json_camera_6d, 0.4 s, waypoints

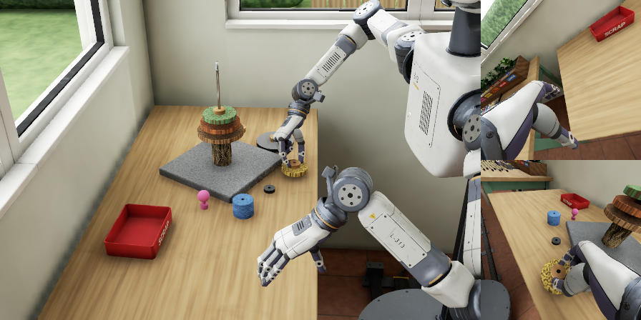R 163 4 1767, 26 96 9, -88 27 -40, 15, tips 15 26 124, 15 68 125, 7 45 62, -10 43 56, -22 42 51. L 105 221 1176, 3 86 51, 99 -8 7, 96, tips 15 12 123, 21 -106 124, 4 -106 125, -13 -107 122, -28 -104 102. Base. Camera 958, -3 -86 -51
{"right": {"position": [0.163, 0.004, 1.767], "rotation": [0.407, -0.021, -0.913, -0.877, 0.271, -0.397], "gripper": 0.015, "thumb": [0.015, 0.026, 0.124], "index": [0.015, 0.068, 0.125], "middle": [0.007, 0.045, 0.062], "ring": [-0.010, 0.043, 0.056], "little": [-0.022, 0.042, 0.051]}, "left": {"position": [0.105, 0.221, 1.176], "rotation": [-0.096, -0.507, 0.856, 0.995, -0.076, 0.067], "gripper": 0.096, "thumb": [0.015, 0.012, 0.123], "index": [0.021, -0.106, 0.124], "middle": [0.004, -0.106, 0.125], "ring": [-0.013, -0.107, 0.122], "little": [-0.028, -0.104, 0.102]}, "base": [0.000, 0.000, 0.000]}

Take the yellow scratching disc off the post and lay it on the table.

{"right": {"position": [0.164, 0.016, 1.774], "rotation": [0.408, -0.018, -0.913, -0.877, 0.270, -0.397], "gripper": 0.025, "thumb": [0.015, 0.017, 0.124], "index": [0.015, 0.077, 0.125], "middle": [0.007, 0.044, 0.065], "ring": [-0.010, 0.043, 0.057], "little": [-0.021, 0.041, 0.051]}, "left": {"position": [0.105, 0.221, 1.176], "rotation": [-0.096, -0.508, 0.856, 0.995, -0.076, 0.067], "gripper": 0.096, "thumb": [0.015, 0.012, 0.123], "index": [0.021, -0.106, 0.124], "middle": [0.004, -0.106, 0.125], "ring": [-0.013, -0.107, 0.122], "little": [-0.028, -0.104, 0.102]}, "base": [0.000, 0.000, 0.000]}
